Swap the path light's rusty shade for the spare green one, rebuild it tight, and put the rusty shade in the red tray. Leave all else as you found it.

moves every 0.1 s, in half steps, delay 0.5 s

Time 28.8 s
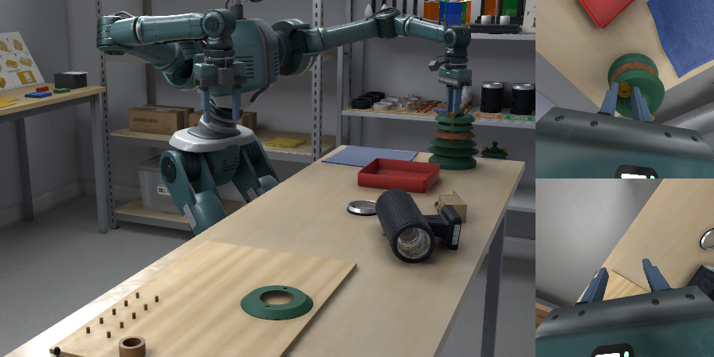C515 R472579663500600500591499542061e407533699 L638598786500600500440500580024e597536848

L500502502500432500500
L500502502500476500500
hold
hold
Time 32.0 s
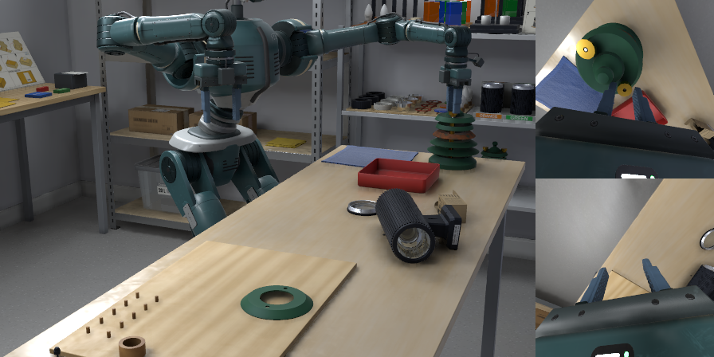C515 R472579663500600500591500542061e407533699 L638598786500600501489501401030e598541849

hold
hold
L502502502500450500484
L502502502500400502500e500496498
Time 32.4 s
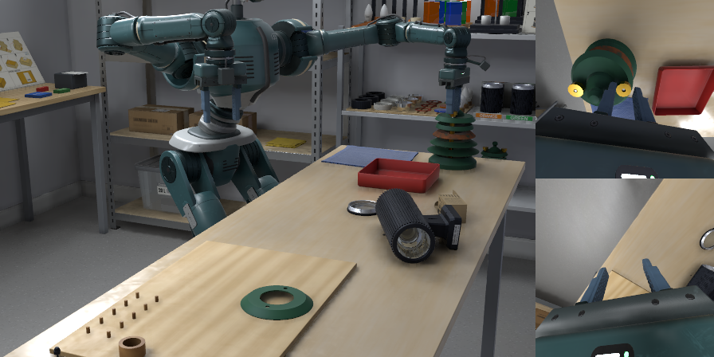C515 R472579663500600500591499542061e407533699 L637598786501600501427501432030e598542849

L500502502500384502500
L498502500500380502500
L498502500500382502500e500496498
L498502500500382502500
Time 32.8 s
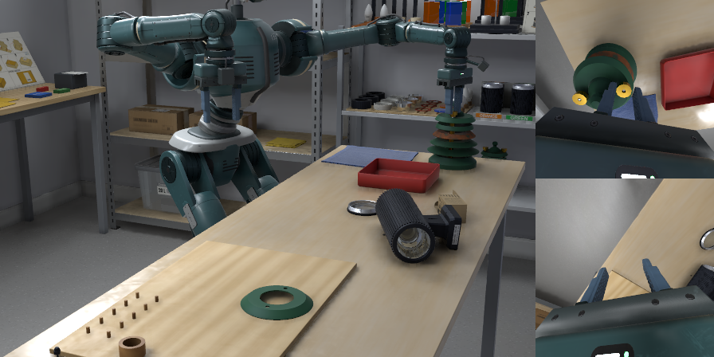C515 R472579663500600500591499542061e407533699 L638598786501600501435501424029e599542849

L498502500500384502500e498490500
L498502498500382502500
L498502498500382502500
L498502498500384502500
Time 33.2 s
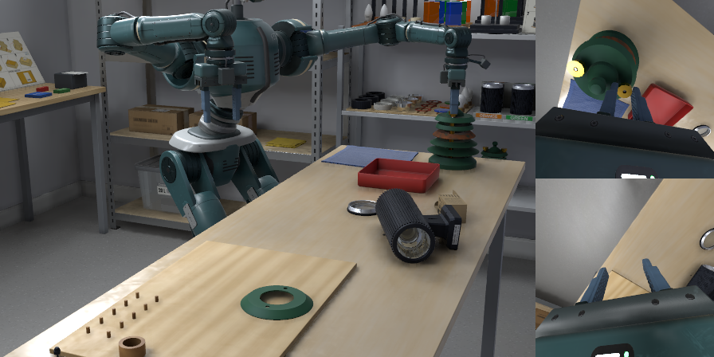C515 R472579663500600500591500542061e407533699 L638598786500600501519501402024e598541849

L498502498500384502500e498492500
L498502498498384502500
L500502498498382502500
L500502498500384504500e498494496
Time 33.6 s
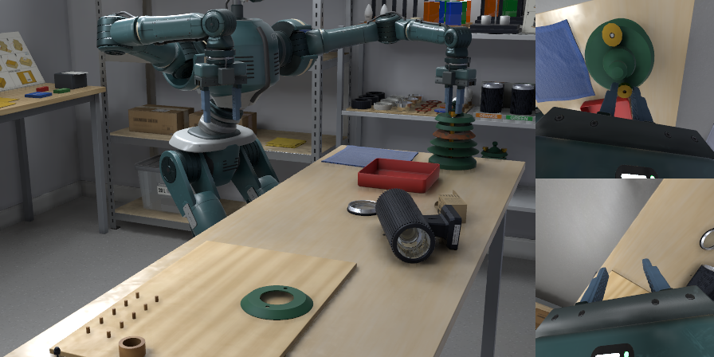C515 R472579663500600500591500542061e407533699 L638598786500600500588500453024e598540849

L500502498500382504500
L500502498498382502500
L502502498498382500500e500492498
L502502498498382502500
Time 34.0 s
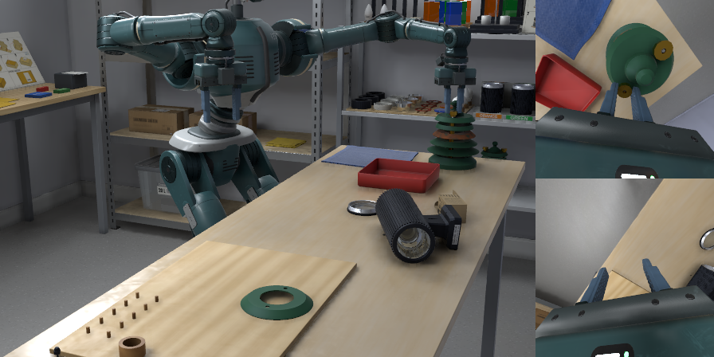C515 R472579663500600500591499542061e407533699 L638598786500600500592500540024e598539849

L502502498498382502500
L502502498498384500500e498492500
L502502500500384500500
L502502500500382500500
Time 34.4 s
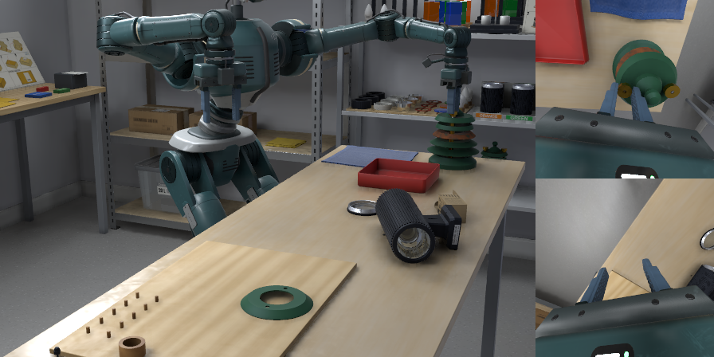C515 R472578663500600500591499542061e407533699 L637598786500600500526500597024e598537849

L502502500500382500500e496490502
L502502502500382502500
L502502502500384502500
L502502502500392500500e498492498
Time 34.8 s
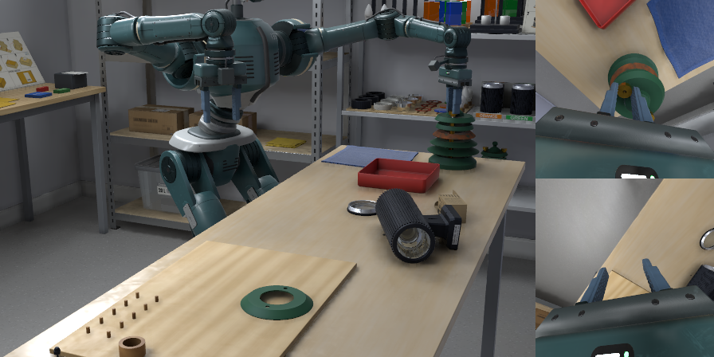C515 R472579663500600500591499542061e407533699 L638598786500600500441500580024e597536848

L500502502500434500500
L500502502500476500500
hold
hold
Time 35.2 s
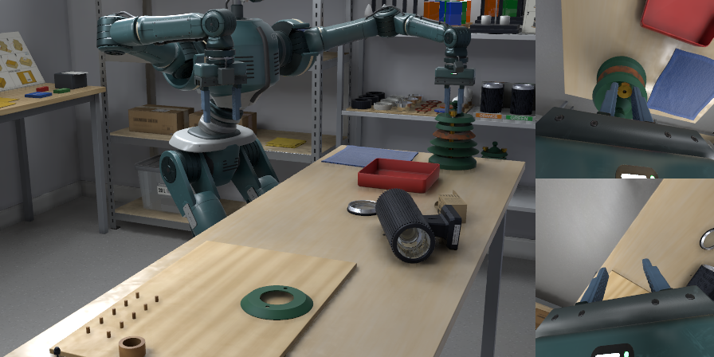C515 R472579663500600500591499542061e407533699 L638598786500600500400500503024e597535848

L500500502502550500510
L500498502502602500506e500502500
L500496500500620500500
L500494498498618500500
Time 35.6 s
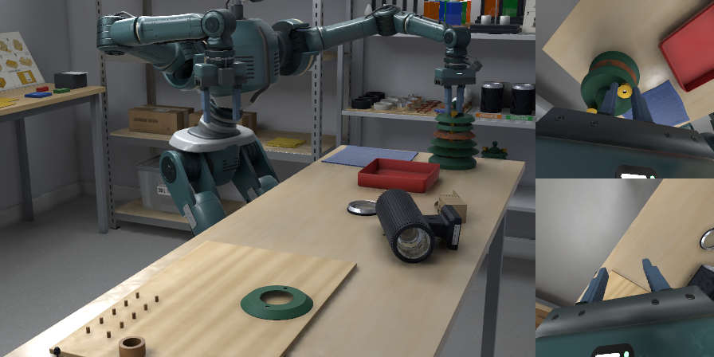C515 R472579663500600500591500542061e407533699 L638598786501600500404501473024e597533848

L500498500500616500500e502510504
L500500500500618498500
L500500498500620498500e500504502
L500502500500616498500
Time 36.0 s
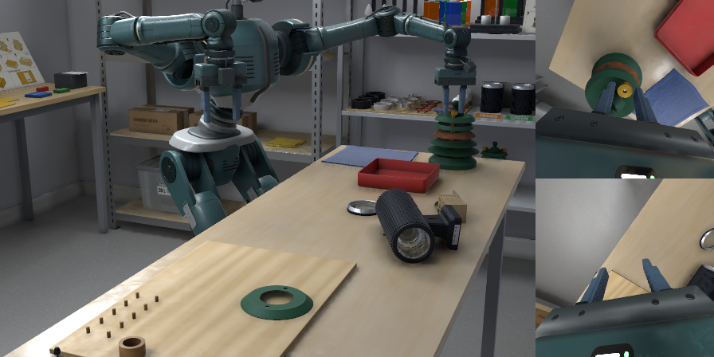C515 R472579663500600500591500542061e407533699 L638598786501600500402500522030e597534848

L500500500500616500500
L500500500500616500500e502506498
L500500498500618498500
L498500500500616498500e500502502
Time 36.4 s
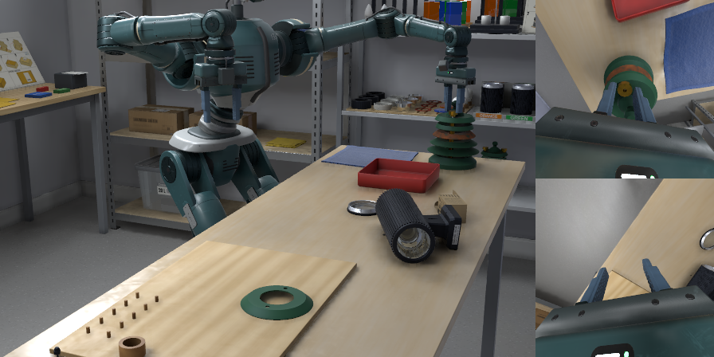C515 R472579663500600500591500542061e407533699 L638597786500600500457501590030e597536849

L500502502500616500500
L500500500500618498500
L500500500500616498500e500504502
L500500500500616500500
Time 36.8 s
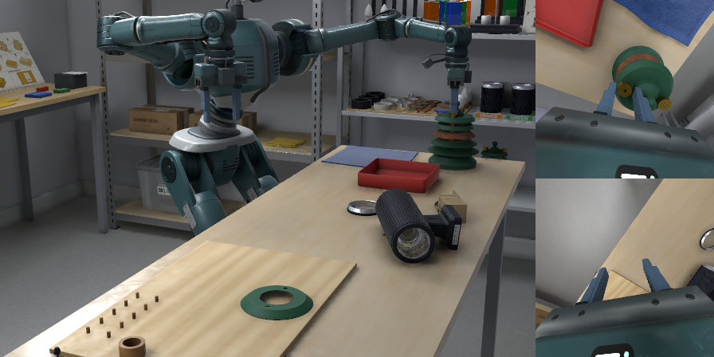C515 R472578663500600500591500542061e407533699 L638597786500600499543501590030e598538849

L500500500500618498500
L500502500500616498500e500502500
L500500500500616500500
L500498500500616498500
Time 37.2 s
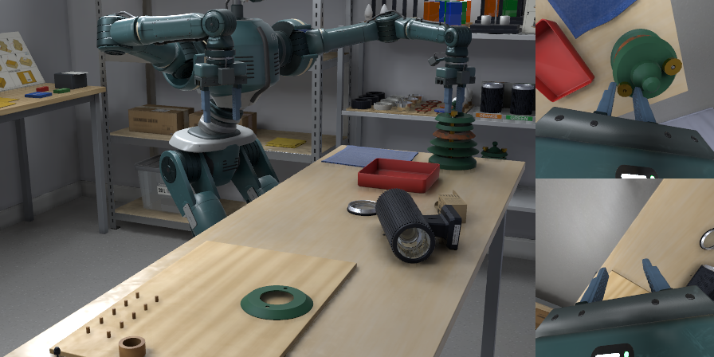C515 R472579663500600500591500542061e407533699 L638597786500600500599500512030e598539849

L500500500500616498500e500502502
L500502500500618498500
L500502498500618498500
L500504500500618500500e500502500
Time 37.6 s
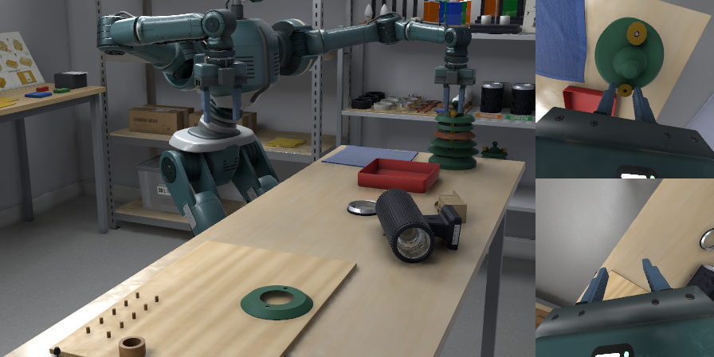C515 R472579663500600500591500542061e407533699 L638597786499600500571501429030e598540849

L500504500500618500500
L502502500500608498500
L502504500500566500500
L502504502500522500500
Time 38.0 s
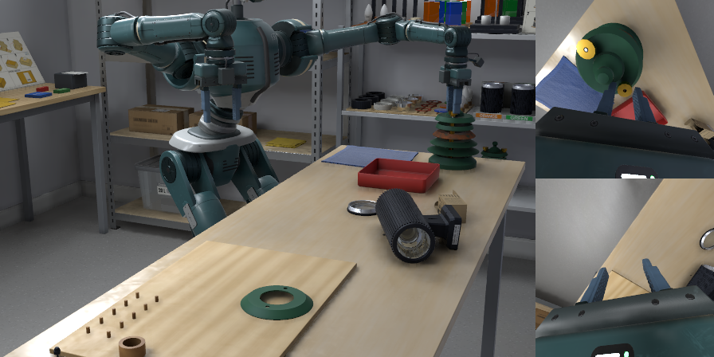C515 R472579663500600500591499542061e407533699 L638598786500600501489501401030e599542849

hold
L502502502500500500500
hold
L502502500500492500484
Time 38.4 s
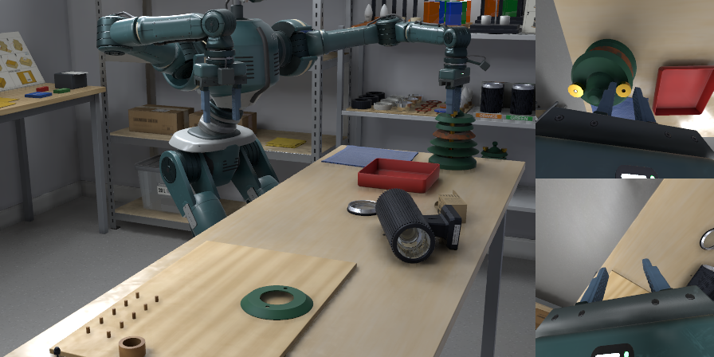C515 R472579663500600500591499542061e407533699 L638598786500600501427501432030e599543849

L502502500500450500500e498490500
L500502502500404502500
L498500500500384502500
L498500500500380502500
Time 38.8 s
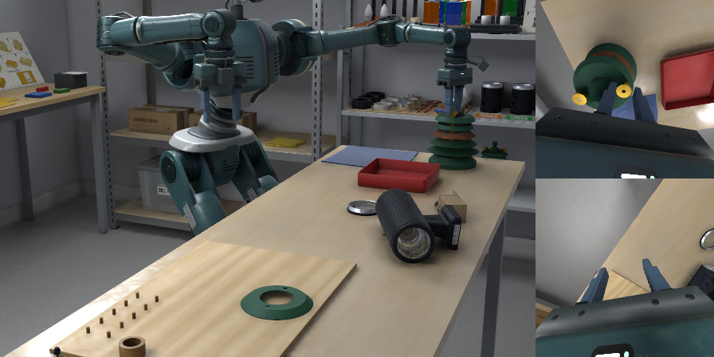C515 R472579663500600500591499542061e407533699 L638598786500600501424501435030e599543849

L498500500500382502500e498494502
L498500500500382502500
L498498500498382502500
L498498498500382502500e498492498
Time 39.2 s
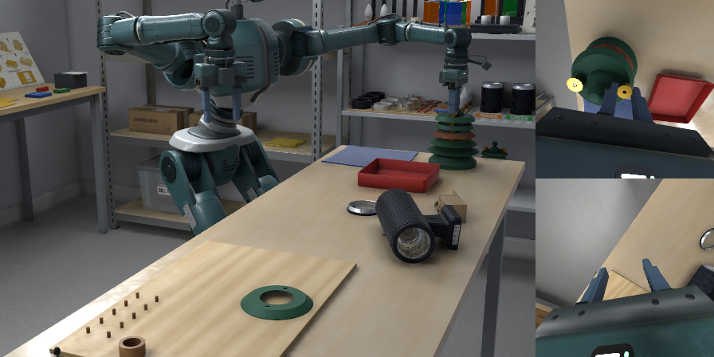C515 R472579663500600500591500542061e407533699 L638598786500600501474501404024e599542849

L498498498500380502500
L498498498498382502500
L498498498498382502500e500492498
L498496498500384502500
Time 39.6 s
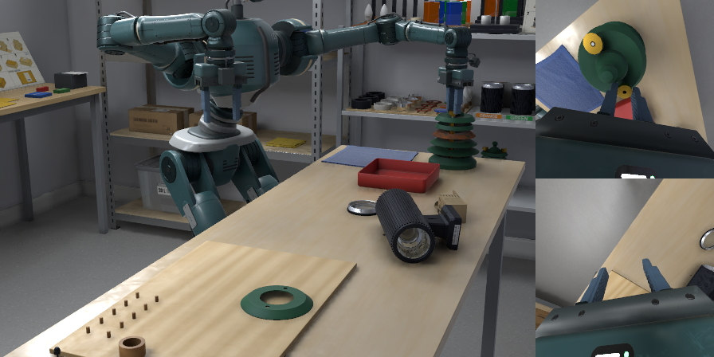C515 R473579663500600500591500542061e407533699 L638598786500600501568500426024e598541849

L500496498500382502500
L500496498498384502500e500494498
L500496498498382502500
L500496498498382502500e498488498
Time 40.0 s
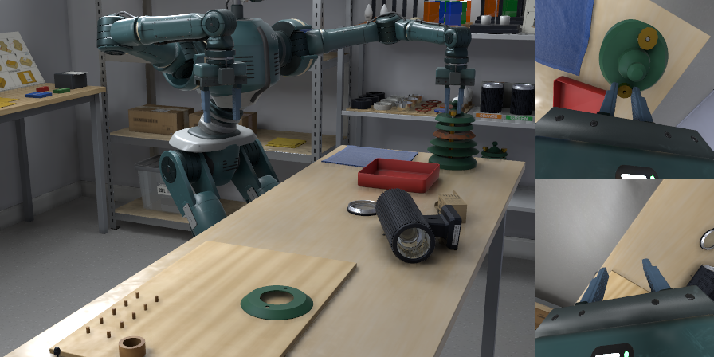C515 R472579663500600500591500542061e407533699 L638598786500600500600500496024e598539849

L502494498498382502500
L502494498498384502500
L502496498498384500500
L502500500500384500500e498492500
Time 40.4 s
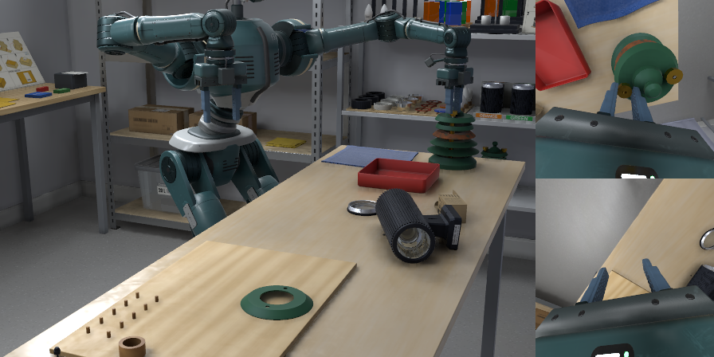C515 R472579663500600500591500542061e407533699 L638598786500600500556500583024e598538849

L500500500500382500500
L500500500500384500500e498490498
L502500502500384502500
L500498500500382502500
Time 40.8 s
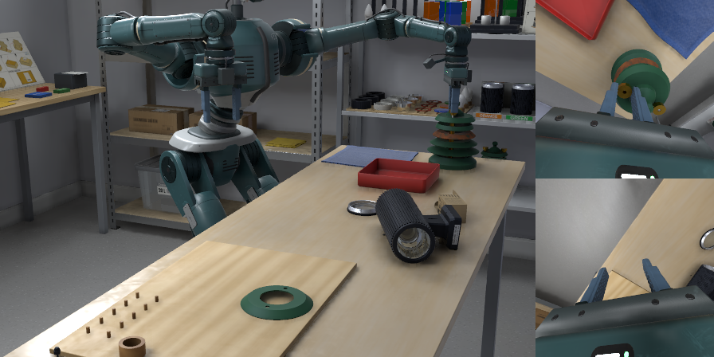C515 R472579663500600500591500542061e407533699 L638597786500600500482500598024e598537849

L500500500500384500500e496486496
L500498500500392500500
L500498500500432500500
L500500502500476500500
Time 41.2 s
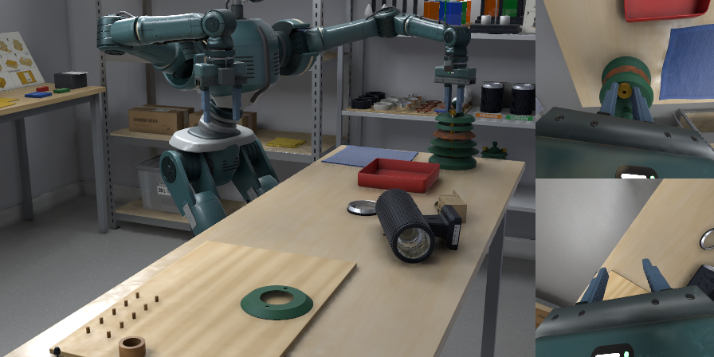C515 R472579663500600500591500542061e407533699 L638597786500600500411500546024e597535848

hold
hold
L500490500
L500482500
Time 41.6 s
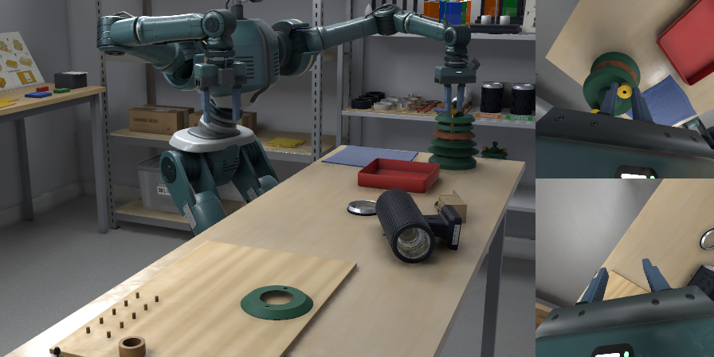C515 R472579663500600500591500542061e407533699 L638597786501600500403501474024e597533848

L500472500
L498464500500502500500
L484456499500512500500
L464454498502522500500
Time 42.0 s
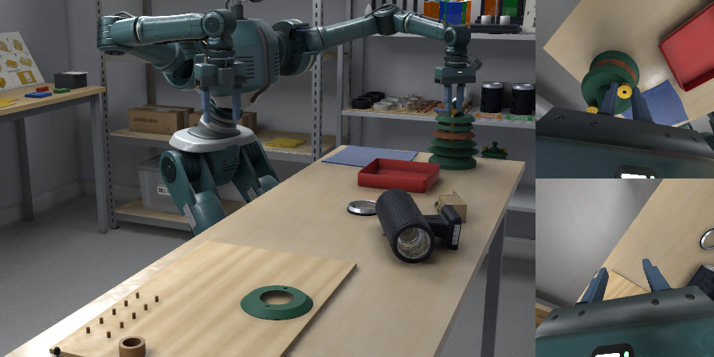C515 R472579663500600500591500542061e407533699 L638596786501600500404501473024e597533848

L434470496502530500500
L408490495500532500500e492484534
L400500494500532502500e492488530
L398502494500532502500e495492522
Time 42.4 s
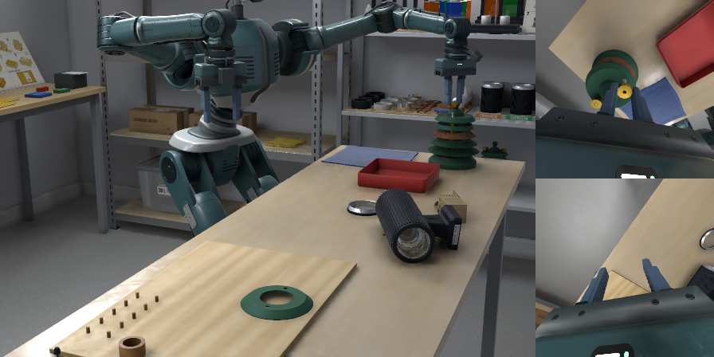C515 R472579663500600500591500542061e407533699 L635587786501600500402501480024e596530849

L398502492500532502500
L394502492500534502500
L396502494502534502500
L398504494502534502500
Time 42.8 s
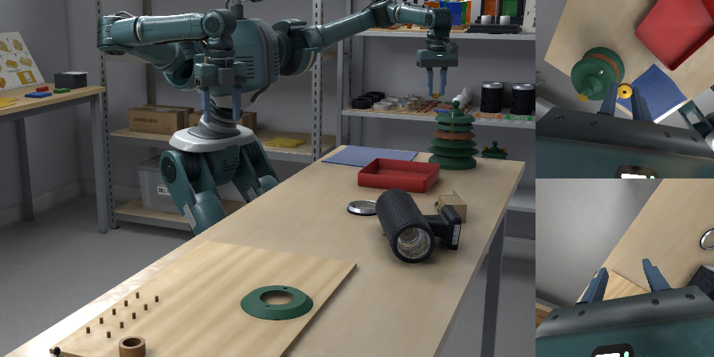C515 R472579663500600500591500542061e407533699 L616585784501600500400501504024e594527855

L400516492500536500500e497488484
L404530492500540500500e499492476
L416548493500542502500e504502470
L428568494500544502500e508512464
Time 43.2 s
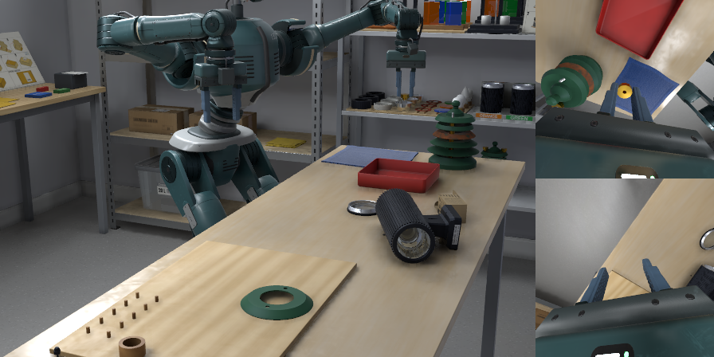C515 R472579663500600500591500542061e407533699 L595585782501600500404501527024e593526857

L448586497500544502500e512524465
L466596498500542502500e514532465
L484598499500536502500e514538469
L496598500500534500500e512544469
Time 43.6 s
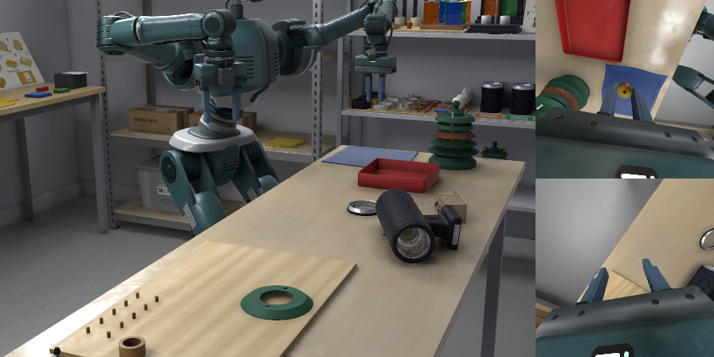C515 R472579663500600500591500542061e407533699 L575591780501600500416501554024e593524852

L500600498498532500500
L500598498498530500500e513566479
L500584500500522500500e511562485
L500564500500510500500e507550490
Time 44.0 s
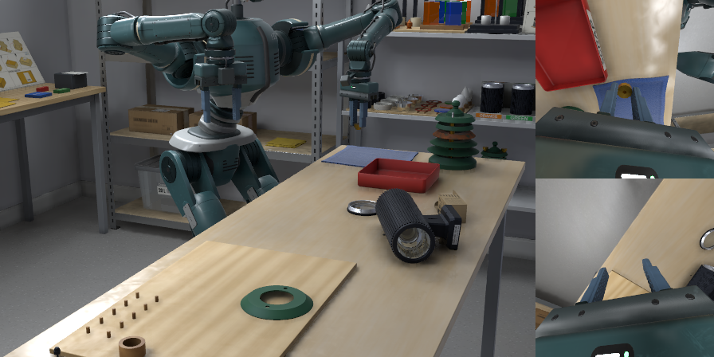C515 R472579663500600500591500542061e407533699 L566612780500600500437500578024e596531843

L500542500e504540498
L500522500498500500500e502524502
L500512500e502512504
L500512500500500500500e500508498
